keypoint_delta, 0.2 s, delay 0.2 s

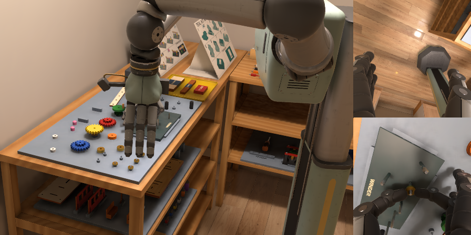R -69 752 1543, -3 100 0, -98 -3 -18, 10, tips 0 -17 129, 23 78 145, 0 11 131, -23 78 145. L -47 479 910, 0 100 0, 1 0 100, 126, tips 0 76 145, 23 -74 147, 0 -74 147, -23 -74 147. Base. Camera 806, 3 43 90, 100 -6 0

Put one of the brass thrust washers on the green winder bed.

R501510500489499497509500501t500506497i500500500m500491495r500500500 L500500500 B500500500
